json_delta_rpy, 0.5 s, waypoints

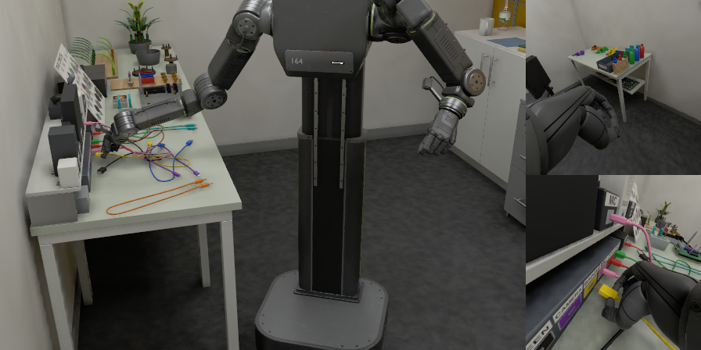R 87 -764 20, 19 -42 -89, -86 -51 6, 4, tips 16 27 91, 15 50 92, 6 38 53, -8 35 48, -18 34 43. L 419 303 261, 4 -50 -87, -100 -9 0, 0, tips 14 -36 90, 16 -45 92, 5 -37 57, -8 -35 51, -18 -34 46. Base. Camera 1820 343 827, -87 -27 -41, -28 96 -3

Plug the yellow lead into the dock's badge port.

{"right": {"position": {"x": 2.5, "y": -3.0, "z": 1.2}, "rotation": {"roll": -0.1, "pitch": 1.5, "yaw": 1.3}, "grip": 0.00, "thumb": {"thumb_x": 1.9, "thumb_y": 24.4, "thumb_z": -17.6}, "index": {"index_x": 7.0, "index_y": -25.9, "index_z": -22.9}, "middle": {"middle_x": 0.0, "middle_y": 0.0, "middle_z": -0.1}, "ring": {"ring_x": -0.1, "ring_y": 0.1, "ring_z": -0.2}, "little": {"little_x": 0.0, "little_y": 1.0, "little_z": -1.0}}, "left": {"position": {"x": -0.1, "y": 0.1, "z": 0.0}, "thumb": {"thumb_x": 0.2, "thumb_y": -2.1, "thumb_z": -1.1}, "index": {"index_x": -0.4, "index_y": 2.7, "index_z": -1.2}}}
